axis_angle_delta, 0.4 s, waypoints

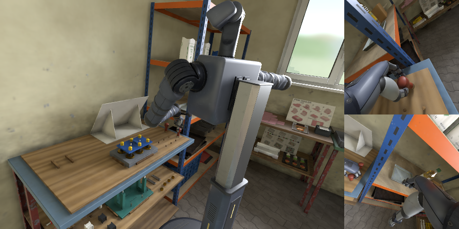R 391 -431 381, 0 0 -100, 100 5 0, 96, tips 15 -12 123, 21 106 124, 4 106 125, -13 107 122, -28 104 102. L 465 -174 78, 0 0 -100, -51 86 0, 29, tips 15 -25 124, 24 -70 126, 6 -69 125, -10 -40 64, -21 -39 58. Base. Camera -451 680 632, 72 -61 -33, -61 -79 12

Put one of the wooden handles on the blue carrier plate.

right position: 0.0 0.0 0.0
left position: -0.1 0.2 2.0; rotation: -0.59 0.37 0.72 0.7; gripper: 1.4; thumb: 0.1 -1.2 -0.3; index: -0.1 0.8 -0.2; middle: 0.0 0.7 -0.2; ring: 0.0 0.0 -0.5; little: 0.1 -0.1 -0.3
base: 0.0 0.0 0.0
